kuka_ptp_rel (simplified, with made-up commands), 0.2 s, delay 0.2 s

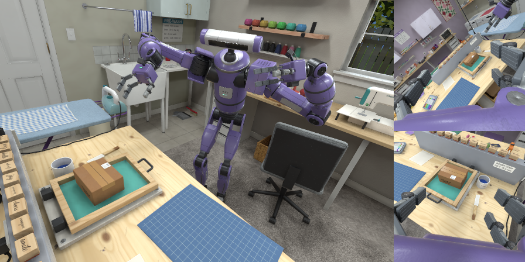R joints 123 113 -89 134 -125 48 74, 608 -305 281, 83 5 -56, -3 -99 -14, 126. L joints 24 70 54 131 -66 59 -29, 460 232 439, 62 -77 -16, -75 -54 -38, 122. Torso joints 403. Camera 1321 286 627, -82 -30 -50, -39 92 9

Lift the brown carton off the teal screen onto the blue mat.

R: PTP_REL {A1 -1.69, A2 -2.39, A3 -0.50, A4 -2.83, A5 -2.48, A6 -1.30, A7 2.75}
R: GRIP(85.1)
L: PTP_REL {A1 2.02, A2 4.99, A3 -10.82, A4 -0.14, A5 -6.90, A6 -8.61, A7 5.77}
L: GRIP(85.6)
